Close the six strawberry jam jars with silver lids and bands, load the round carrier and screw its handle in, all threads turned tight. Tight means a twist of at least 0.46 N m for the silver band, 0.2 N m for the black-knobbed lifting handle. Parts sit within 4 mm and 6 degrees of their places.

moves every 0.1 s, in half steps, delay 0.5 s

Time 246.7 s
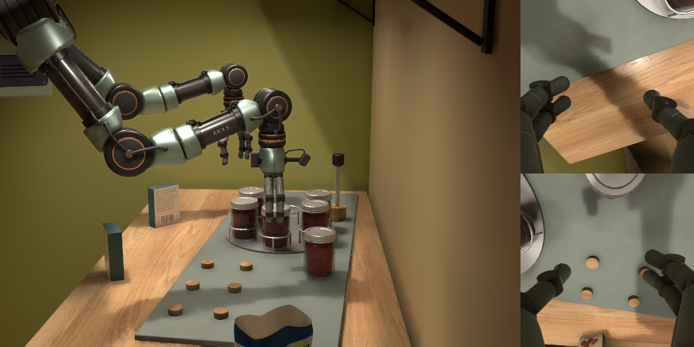C513 R505606604500600500504500400078t500452645i512547647m488547646e429567584 L487602734500600500441500419078t500548646i512453646m488453647e413557712

B512490421
B512490427
B512491429
B511491435
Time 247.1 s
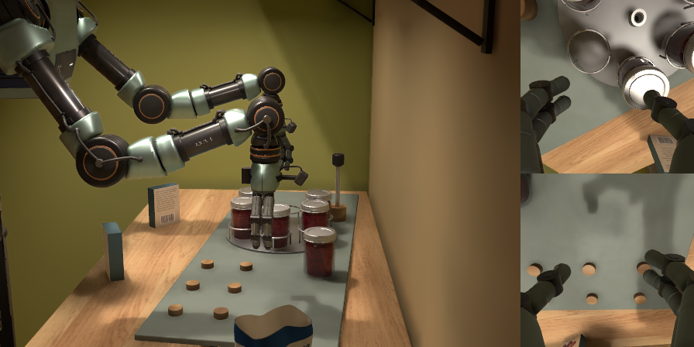C513 R499606566500600501480500402078t500452645i512547647m488547646e420567564 L512602696500600500424500435078t500548646i512453646m488453647e436557692

B509493442
R497498503 B508494450
B507495457
B505496467
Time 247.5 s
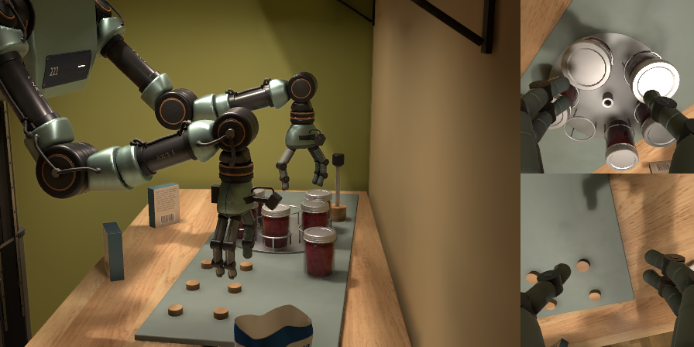C513 R484606531500600501458501409078t500452645i512547647m488547646e407567548 L527602654500600500411500455078t500548646i512453646m488453647e452557669

B504497476
B503498485
hold
L500498503499500502500
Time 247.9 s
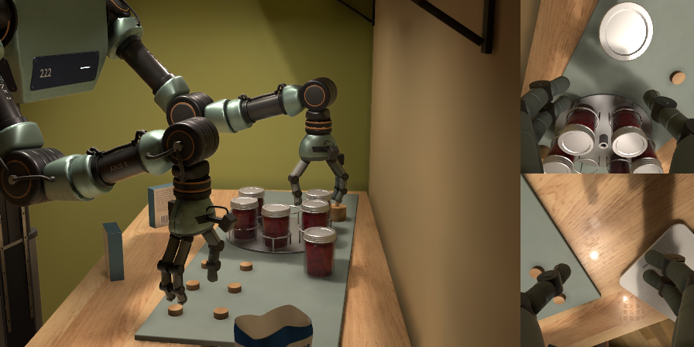C513 R468606508500600501443501418078t500452645i512547647m488547646e396567539 L532602622500600500404500470078t500548646i512453646m488453647e459557651

L499498504
hold
hold
hold
